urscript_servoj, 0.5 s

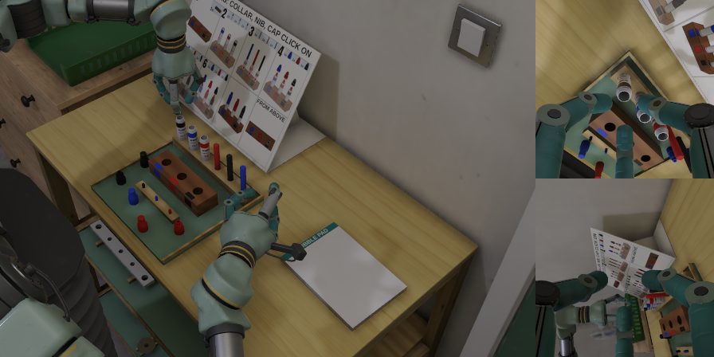R joints 21 60 -36 133 20 -35 -92, 517 -190 205, 84 52 -16, -38 35 -85, 39, tips 0 -28 146, 24 14 147, -24 14 147. L joints 92 28 -95 71 -120 105 -1, 605 196 142, 0 0 -100, 98 -19 0, 31, tips 0 24 146, 20 -11 147, -20 -12 147. Torso joints 361. Base. Camera -2 -765 1065, 47 51 -72, 74 -67 1
servoj([0.3673, 1.0415, -0.6272, 2.3144, 0.3552, -0.6053, -1.5985]) # right
rq_move(184) # right
set_thumb([0.000, -0.028, 0.146]) # right
set_index([0.024, 0.014, 0.147]) # right
set_middle([-0.024, 0.014, 0.147]) # right
servoj([1.6082, 0.4911, -1.6580, 1.2397, -2.0988, 1.8326, -0.0231]) # left
rq_move(199) # left
set_thumb([0.000, 0.024, 0.146]) # left
set_index([0.020, -0.011, 0.147]) # left
set_middle([-0.020, -0.012, 0.147]) # left
set_torso([0.361])
set_base([0.000, 0.000, 0.0000])

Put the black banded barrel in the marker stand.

servoj([0.3678, 1.0414, -0.6284, 2.3133, 0.3534, -0.6041, -1.5976]) # right
servoj([1.5100, 0.4945, -1.6183, 1.2440, -2.1569, 1.7854, 0.0054]) # left
rq_move(200) # left
set_thumb([0.000, 0.023, 0.147]) # left
set_index([0.021, -0.011, 0.147]) # left
set_middle([-0.021, -0.012, 0.147]) # left
set_base([0.000, 0.000, 0.0002])
